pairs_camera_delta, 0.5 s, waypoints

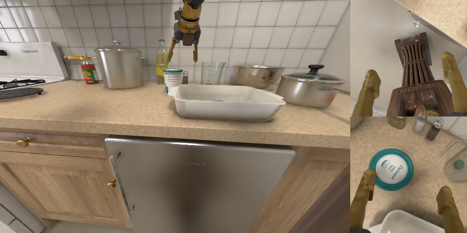R 31 -250 496, -9 39 92, 99 -5 12, 100. L -196 -193 113, -1 90 44, 76 -27 58, 100. Head -40 26. Camera 159, 1 -90 -45

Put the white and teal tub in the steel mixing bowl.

R: position x=-30 y=+21 z=-19 rotation rx=+1.0 ry=-1.7 rz=-0.9 | L: position x=+0 y=+0 z=+0 rotation rx=+0.2 ry=+0.0 rz=+0.0 | head pan=-0.1 tilt=+0.0
